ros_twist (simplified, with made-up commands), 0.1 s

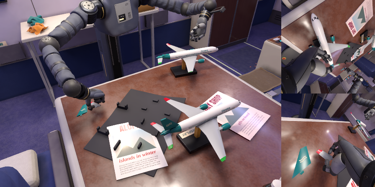R 437 -487 757, 0 3 -100, -24 97 3, 12, tips 17 28 107, 18 64 108, 6 45 64, -10 42 58, -22 41 52. L 545 144 946, -9 -99 -8, -23 -6 97, 16, tips 15 -32 124, 24 -62 125, 6 -62 126, -10 -41 66, -21 -39 59. Base. Camera 1184 -828 1444, -59 51 -62, 69 72 -7

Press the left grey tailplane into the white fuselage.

right_twist: {linear: {x: 0.005, y: -0.005, z: -0.002}, angular: {x: 0.00, y: 0.00, z: 0.00}}
right_gripper: {position: 0.000}
right_thumb: {thumb_x: 0.000, thumb_y: 0.000, thumb_z: 0.000}
right_index: {index_x: 0.000, index_y: 0.000, index_z: 0.000}
right_middle: {middle_x: 0.000, middle_y: 0.000, middle_z: 0.000}
right_ring: {ring_x: 0.000, ring_y: 0.000, ring_z: 0.000}
right_little: {little_x: 0.000, little_y: 0.000, little_z: 0.000}
left_twist: {linear: {x: 0.000, y: 0.000, z: 0.000}, angular: {x: 0.00, y: 0.00, z: 0.00}}
left_gripper: {position: 0.016}
left_thumb: {thumb_x: 0.000, thumb_y: 0.000, thumb_z: 0.000}
left_index: {index_x: 0.000, index_y: 0.000, index_z: 0.000}
left_middle: {middle_x: 0.000, middle_y: 0.000, middle_z: 0.000}
left_ring: {ring_x: 0.000, ring_y: 0.000, ring_z: 0.000}
left_little: {little_x: 0.000, little_y: 0.000, little_z: 0.000}
cmd_vel: {linear: {x: 0.000, y: 0.000}, angular: {z: 0.00}}
